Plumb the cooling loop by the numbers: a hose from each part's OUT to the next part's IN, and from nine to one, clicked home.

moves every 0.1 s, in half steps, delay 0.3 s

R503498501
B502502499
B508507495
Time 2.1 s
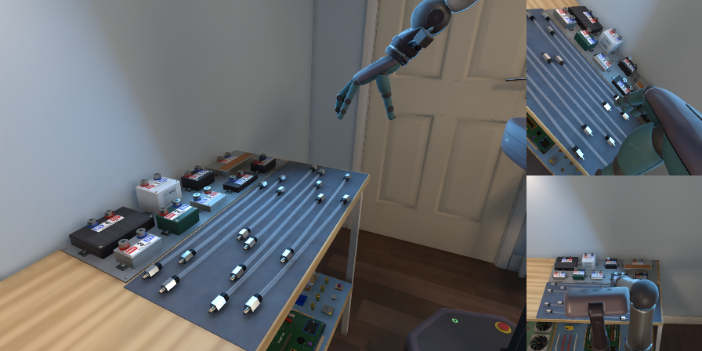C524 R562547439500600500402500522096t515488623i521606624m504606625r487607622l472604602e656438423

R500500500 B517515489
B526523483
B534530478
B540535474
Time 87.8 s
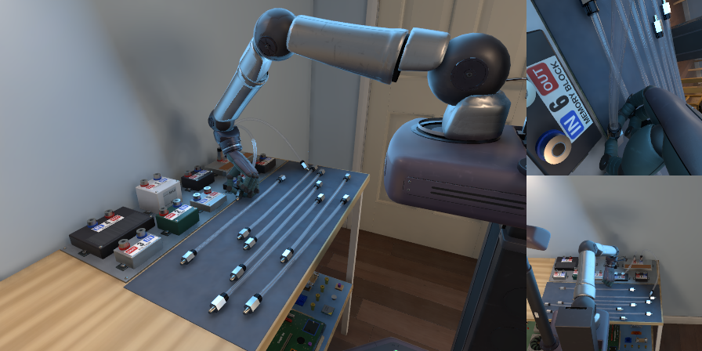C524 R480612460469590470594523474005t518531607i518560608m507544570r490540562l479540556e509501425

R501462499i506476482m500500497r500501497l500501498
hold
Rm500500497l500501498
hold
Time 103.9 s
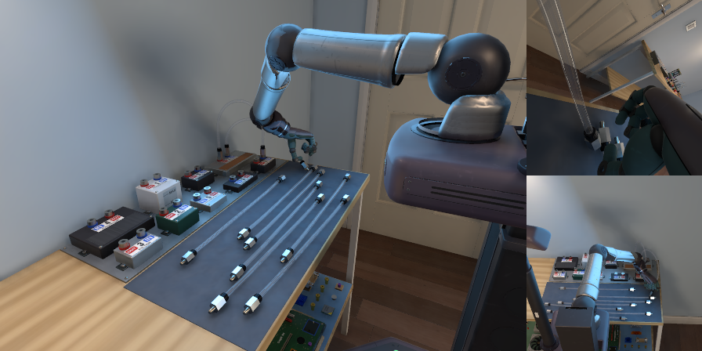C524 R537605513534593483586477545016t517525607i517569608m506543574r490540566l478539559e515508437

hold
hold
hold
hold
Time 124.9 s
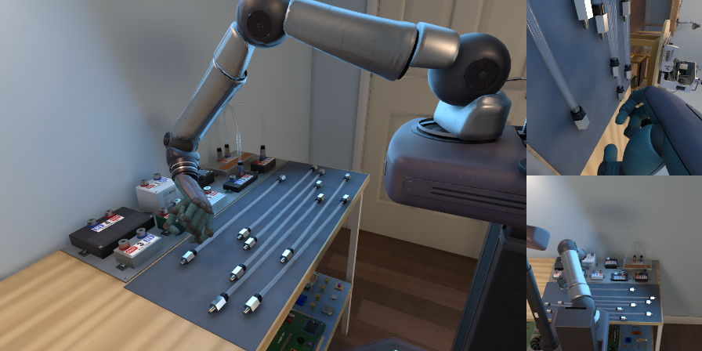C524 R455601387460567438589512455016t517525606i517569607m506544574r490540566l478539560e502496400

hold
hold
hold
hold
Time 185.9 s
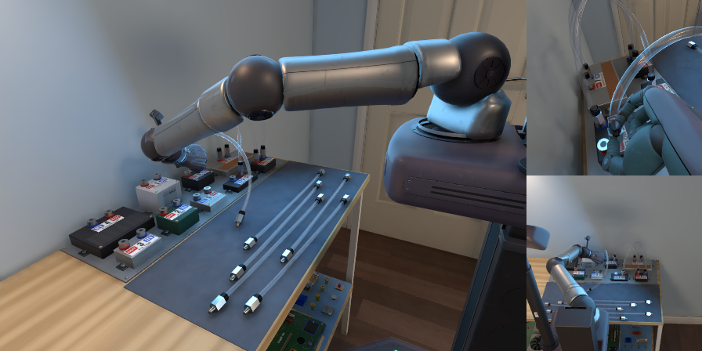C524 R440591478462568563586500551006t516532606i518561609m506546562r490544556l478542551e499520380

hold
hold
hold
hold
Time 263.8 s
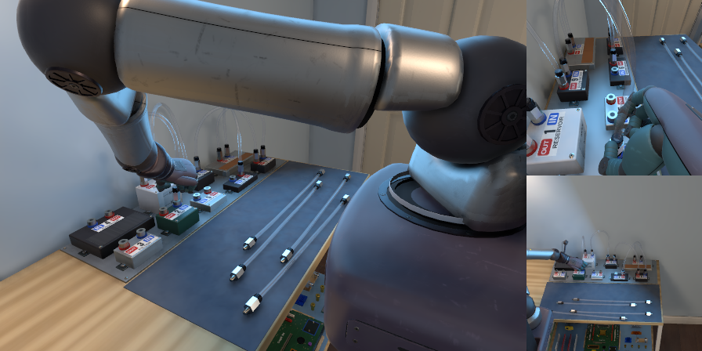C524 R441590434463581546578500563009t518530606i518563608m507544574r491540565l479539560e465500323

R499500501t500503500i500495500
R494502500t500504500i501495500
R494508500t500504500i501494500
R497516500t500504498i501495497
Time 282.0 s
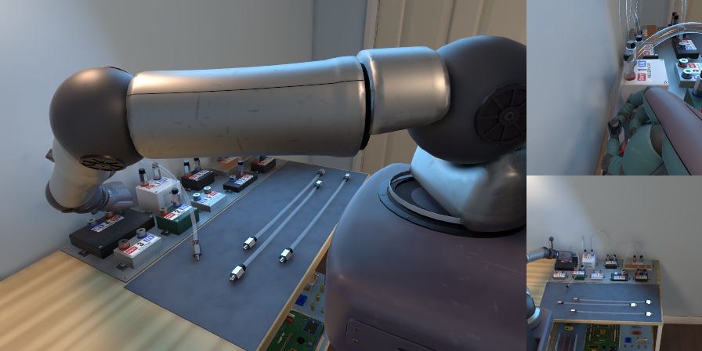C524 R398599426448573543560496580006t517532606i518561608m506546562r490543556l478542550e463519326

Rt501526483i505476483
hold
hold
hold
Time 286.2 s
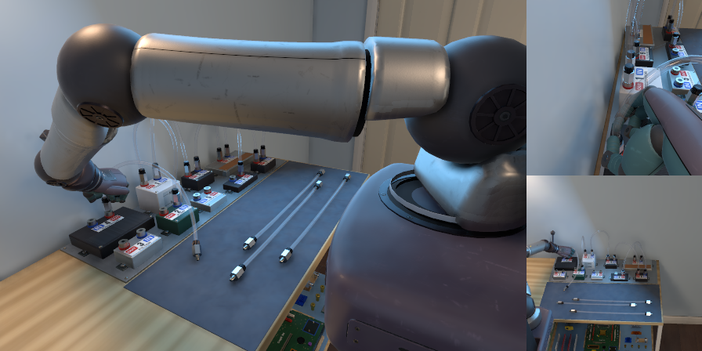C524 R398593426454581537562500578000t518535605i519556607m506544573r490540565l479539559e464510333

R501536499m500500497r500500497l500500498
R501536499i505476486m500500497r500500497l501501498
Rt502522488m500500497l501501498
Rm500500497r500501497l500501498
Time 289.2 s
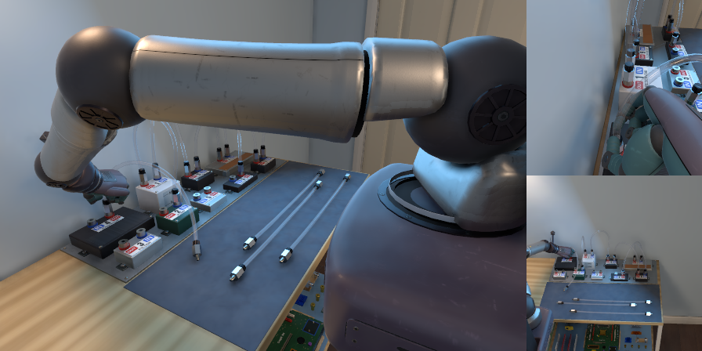C524 R398593426454581537562500578004t517533605i518561607m506543570r490541562l479540555e464510332

Rt500501500i500499500
Rl500500502
hold
hold
R504498499l501500501
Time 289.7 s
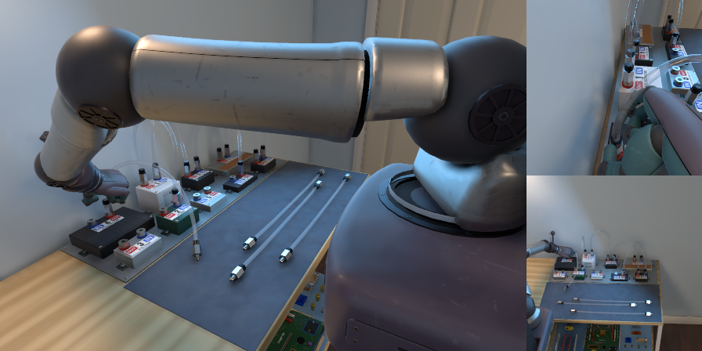C524 R398593426454581537562500578017t517525607i517569608m506544574r490540566l478540558e464510332

R514490492
R527478480
R548472457499504499500
R565472438496508496500
R577480427488514490500
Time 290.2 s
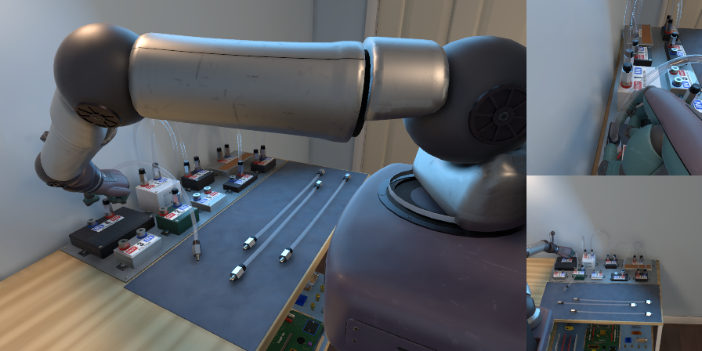C524 R399593426454581537562500578016t517525607i517569608m506544574r490540566l479539560e464509332

R577484427478522485500
R573488434471528481500
R565490441468530481500
R561494448465528481500
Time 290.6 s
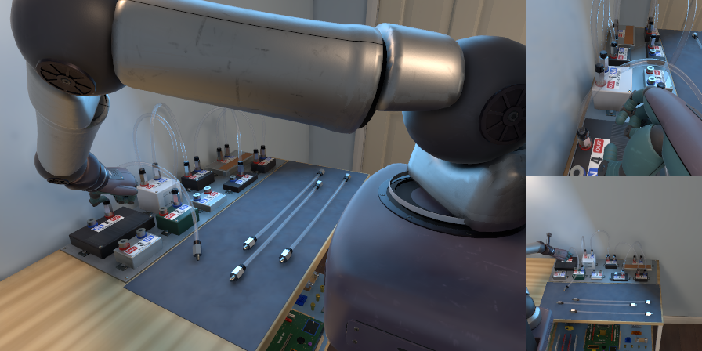C524 R410589415459584536566501575016t517525607i517569608m506544574r490540566l479539560e465500322

R557494452464526482500
R556496458461524482500
R555498462459524483500
R553498466459524483500
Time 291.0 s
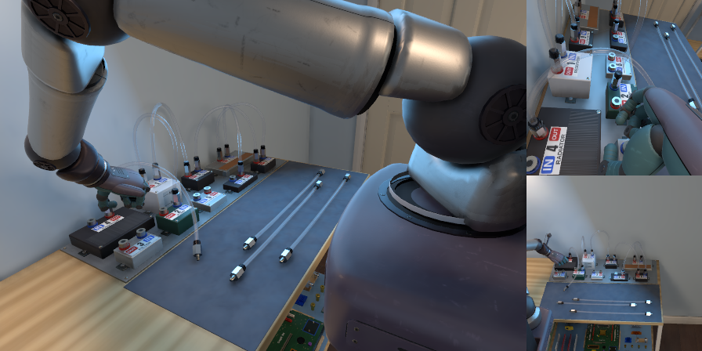C524 R421588405474593525578505562016t517525607i517569608m506544574r490540566l479539560e467489322

R552500470461522485500
R552502473459520483500
R556504478458520485500
R559506480458518485500
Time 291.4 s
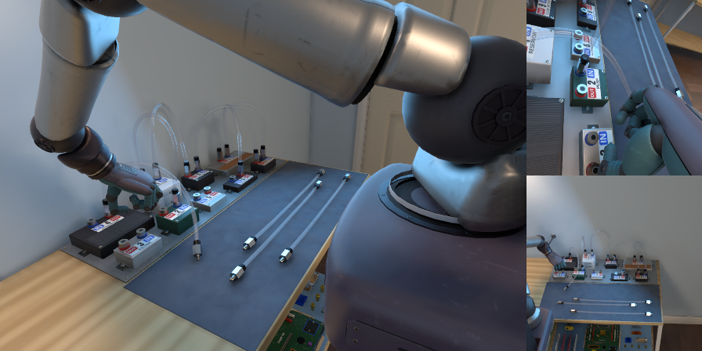C524 R431588397485599506587510549016t517525607i517569608m506544574r490540566l479539560e470484329

R558508483458518485500
R560514485458516485500
R560520488458516485500
R547518491468510489500
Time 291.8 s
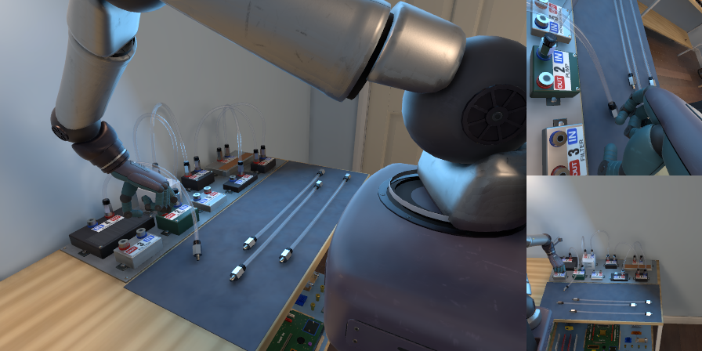C524 R440589392494598484593512536016t517525607i517569608m506544574r490540566l479539560e471482338

R527510494
hold
hold
hold
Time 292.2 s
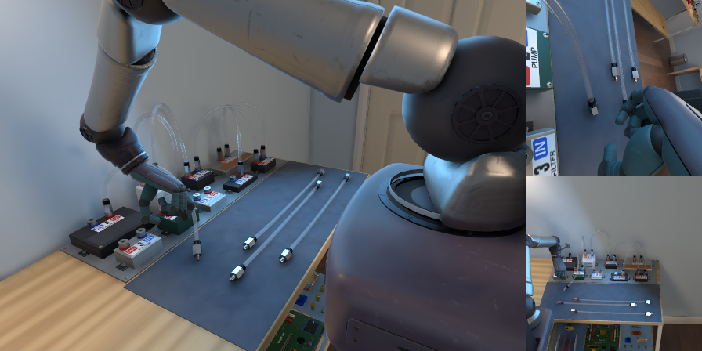C524 R449591390499593463596511525016t517525607i517569608m506544574r490540566l479539560e473485349

R527520508509504495500
R548542513519508491500
R562566513523512487500
R556574513524512488500
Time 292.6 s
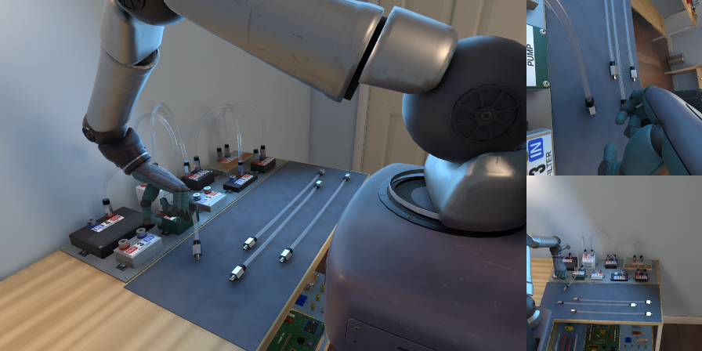C524 R450592389500592462596511525016t517525607i517569608m506544574r490540566l479539560e473485350

R541572508
R527564508
R515552505
R508540503
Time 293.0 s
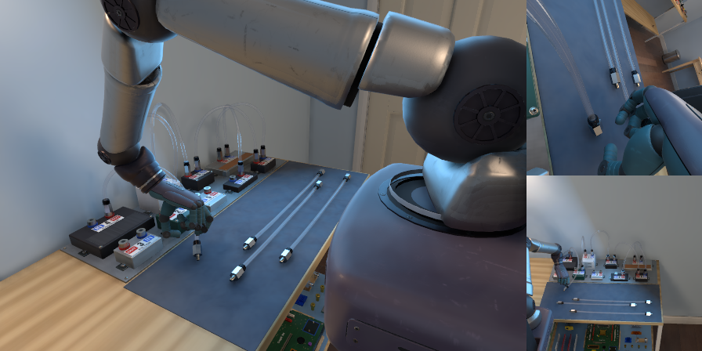C524 R459603392504596473598501520016t517525607i517569608m506544574r490540566l479539560e471490348

R504524502
hold
hold
hold
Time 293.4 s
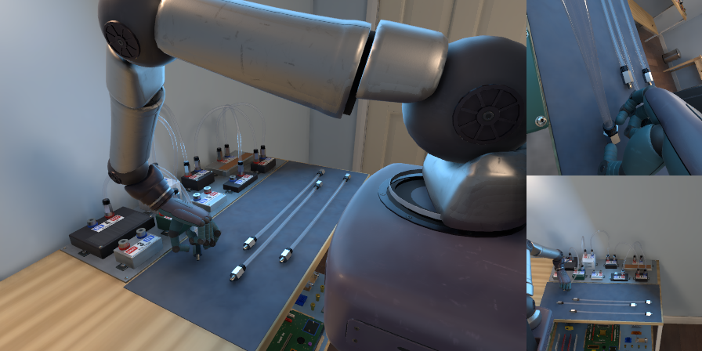C524 R461611393505597475598500519016t517525607i517569608m506544574r490540566l479539560e469496348

R501502499496500498500t500505500i500495500
R501502499489500497500
R503504497i500495500
Ri500495500
Rt500501500i500495500
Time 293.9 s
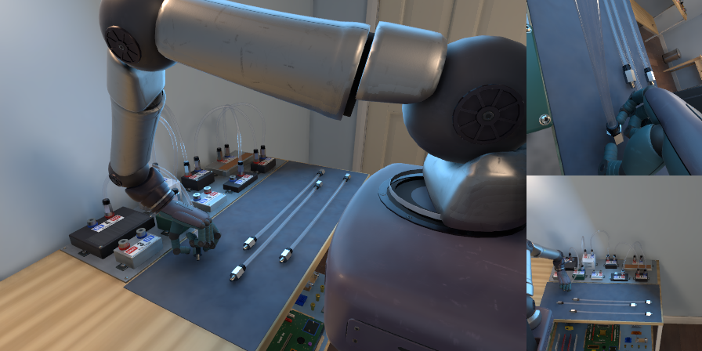C524 R461612392505596474598500519013t517528607i517566608m506544574r490540566l479539560e469497349

Rt500502500i500500499
Rt501507496i502491495m500500499r500500499l500500499
Rt502517490i504483489m500500497r500500497l500500497
R501498501t503523485i505476483
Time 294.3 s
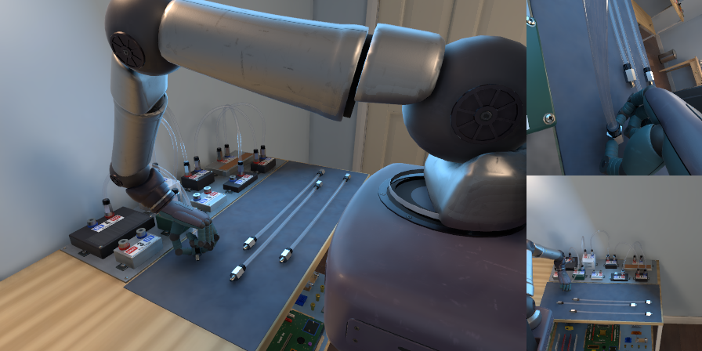C524 R461613392506595470598499519008t517530607i518562608m506544574r490540566l479539560e469499351

R501496501t503523487i505477484m500500497r500500497l501500497
R501488501t504524486i506475484m500500497r500500497l501501498
R503478500i505475483m500500497l501501498
R503464500t504524485i506475482m500500497r500500497l500500498
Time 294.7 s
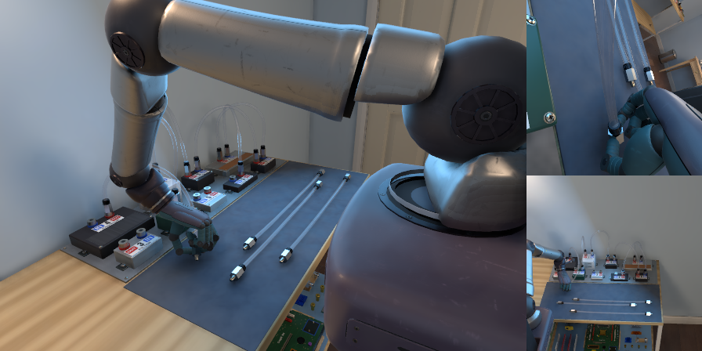C524 R461613392506595470598499519006t517532605i518562607m506544571r490540564l479539557e469499351

R503454500i506475481m500500497l500500498
R503462500t503524484m500500497r500501497l500500498
R503478500
Rm500500497r500501498l500501498
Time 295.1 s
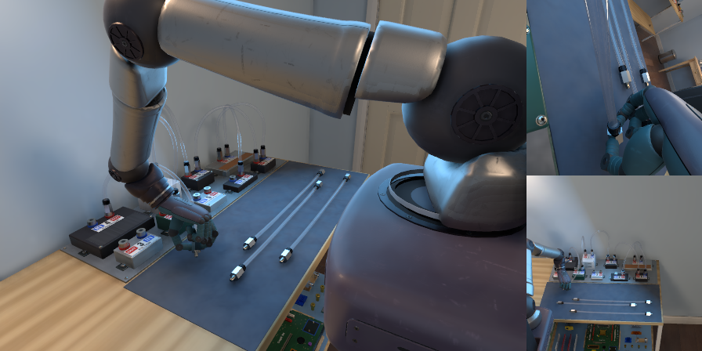C524 R461609392506595471598500519005t517532606i518561609m506544568r490540560l479540554e469497350

hold
Ri506475480m500501498r500501498
R503496500501498501500
R503482500510490505500
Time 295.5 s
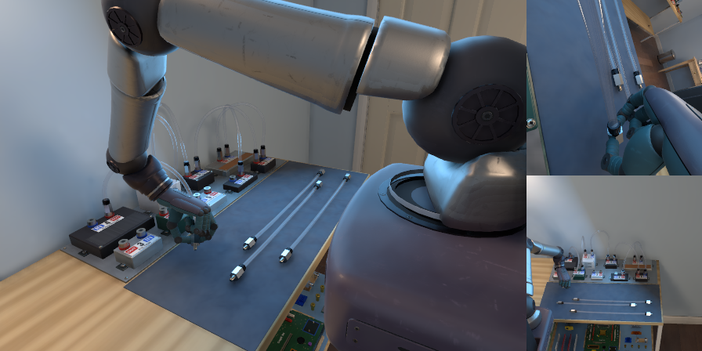C524 R461605392506595470598499519005t517533606i518561609m506544564r490541558l478541552e470493349

R503466497521480510500r499501499l500501499e506446453
R504454496528470515500
R504452496531468518500
R504452499532466516500
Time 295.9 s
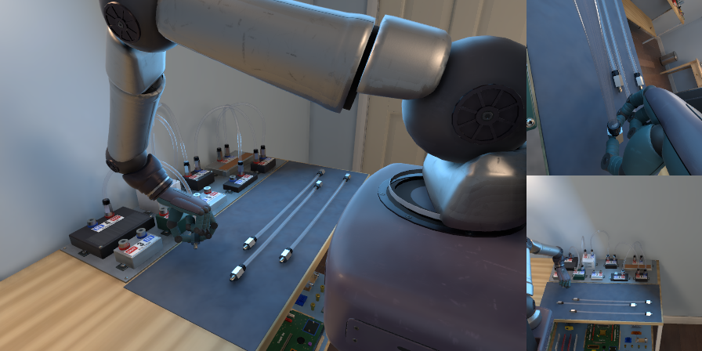C524 R461604392506596473598500522005t517533606i518561609m506545563r490542556l478541551e470492348

R504454502532466516500
R504454502531466515500
R506454503531466515500
R508454506529466516500
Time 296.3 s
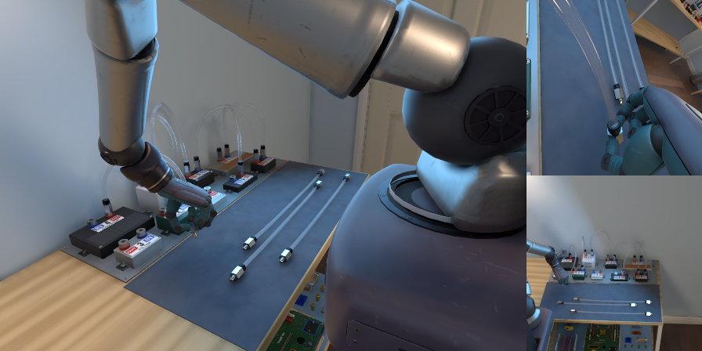C524 R461596393499600491591504540005t517533606i518561609m506545563r489542556l478542551e472480336

R508456509529466516500
R508456512529466516500
R505456514529466516500
R505456520529464516500
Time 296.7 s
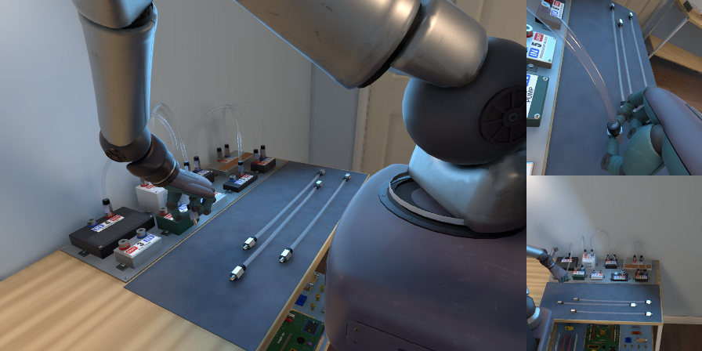C524 R462589394490599508581503559005t517533606i518561609m506545563r489542556l478542551e476471322

R506458527529464519500
R506462536528464518500
R506468544526464519500
R503476552526464519500
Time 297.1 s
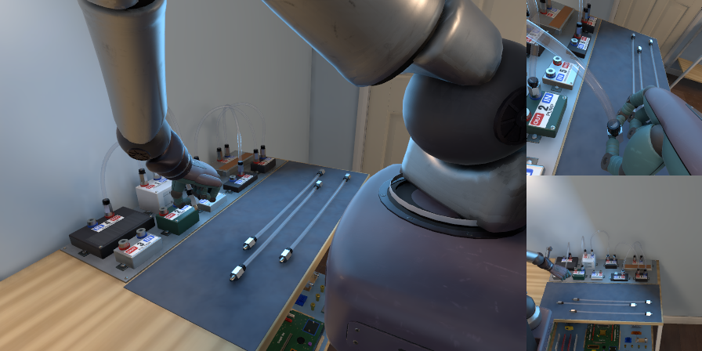C524 R462581397477595521567499575005t517533606i518561609m506545563r489542556l478542551e479468310

R505484561526462519500
R505490572525462521500
R506498582522462523500
R506508602518464525500e439634566
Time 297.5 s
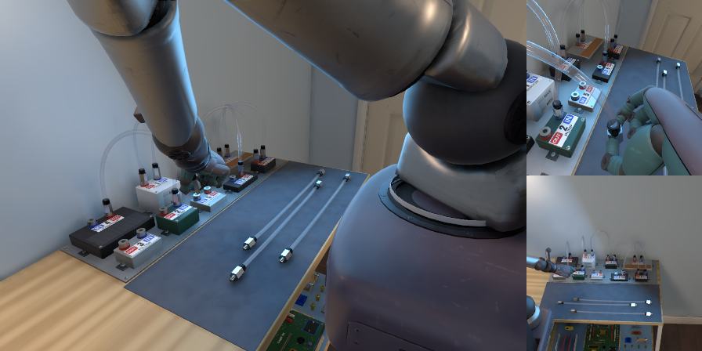C524 R462576405462588529549493587005t517533606i518561609m506545563r489542556l478542551e478474300

R505520616512466527500e443630612
R503536629503474527500e456604649
R503550629494484525500e476574666
R497566619485498522500e494548660
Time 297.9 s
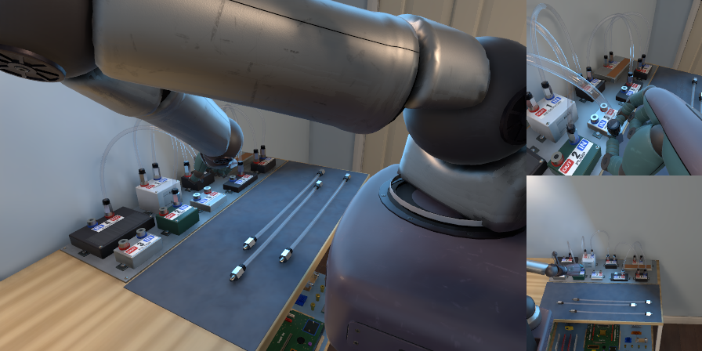C524 R461576420445578529531487594005t517533606i518561609m506545563r489542556l478542551e469494302

R490576603481506518500t504524485i506475479r500501500e505532636
R482576574e509536596
R483566549e506538555
R488544522497502503500e503534527
